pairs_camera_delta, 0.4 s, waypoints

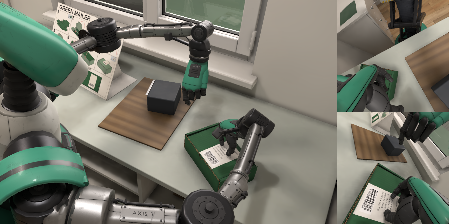R 182 114 1003, -1 76 65, -29 -63 72, 17, tips 15 25 124, 15 70 125, 7 43 75, -10 40 66, -21 39 60. L 78 -64 1050, 12 42 90, 30 -88 37, 40, tips 15 -9 125, 15 -84 126, 6 -43 74, -10 -40 66, -22 -39 59. Base. Camera 1618, 1 -75 -66

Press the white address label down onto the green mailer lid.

R: position x=-11 y=+13 z=+2 rotation rx=+0.0 ry=-0.1 rz=+0.1 grip=+1 thumb thumb_x=+0 thumb_y=-1 thumb_z=+0 index index_x=+0 index_y=+0 index_z=+0 middle middle_x=+0 middle_y=+0 middle_z=+0 ring ring_x=+0 ring_y=+0 ring_z=+1 little little_x=+1 little_y=+0 little_z=+0 | L: position x=+0 y=+1 z=-1 thumb thumb_x=+0 thumb_y=+0 thumb_z=+0 index index_x=+0 index_y=+0 index_z=+0 middle middle_x=+0 middle_y=+0 middle_z=+0 ring ring_x=+0 ring_y=+0 ring_z=-1 little little_x=+0 little_y=+1 little_z=+0 | base forward=+0 left=+0 turn_left=+0.0
